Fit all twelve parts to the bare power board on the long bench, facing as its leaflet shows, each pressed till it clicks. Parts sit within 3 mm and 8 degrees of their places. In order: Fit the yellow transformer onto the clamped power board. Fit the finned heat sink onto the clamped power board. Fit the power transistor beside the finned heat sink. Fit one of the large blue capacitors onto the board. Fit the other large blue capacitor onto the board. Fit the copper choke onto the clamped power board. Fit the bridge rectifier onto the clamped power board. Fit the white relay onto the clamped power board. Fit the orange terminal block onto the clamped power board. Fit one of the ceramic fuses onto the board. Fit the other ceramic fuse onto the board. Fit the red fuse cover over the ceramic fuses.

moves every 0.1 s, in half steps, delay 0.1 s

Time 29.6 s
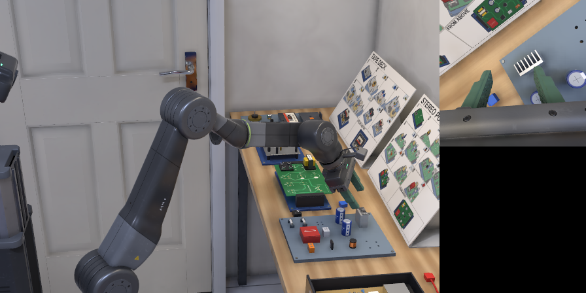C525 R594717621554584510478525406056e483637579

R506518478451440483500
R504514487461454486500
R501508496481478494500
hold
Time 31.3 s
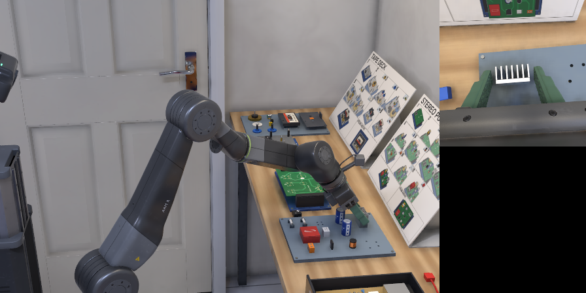C525 R596728618559580506511500401056e486639580

R499500499501500499460
R500500497501500499490
R500500497500500500490
R500500497500500500490
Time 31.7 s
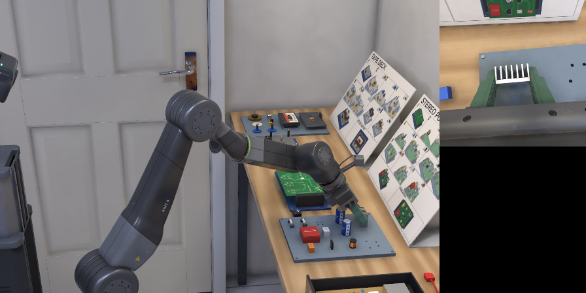C525 R596728618560580507511500401041e486639580

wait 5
R497482497
R496466502
R481454524
R467456548
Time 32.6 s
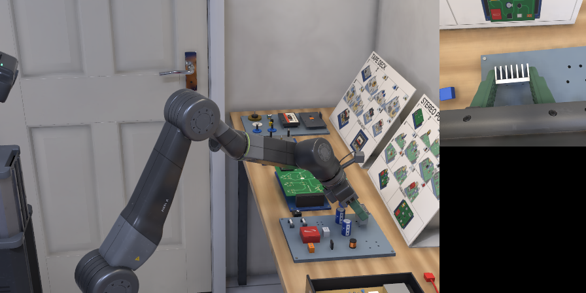C525 R595723619560580507511500401041e483637580

R455462570500502500500
R448476582
R444482586
R445482585
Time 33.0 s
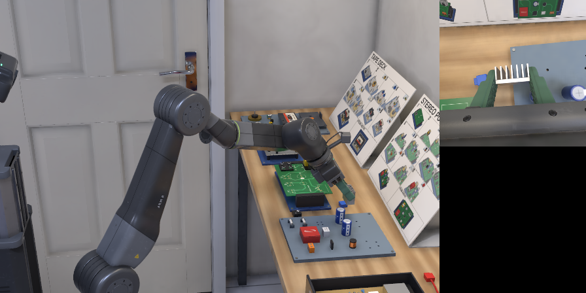C525 R586716635560580506510500400041e477636585

R446484583500500500500
R450494576
R467510551
R486524522
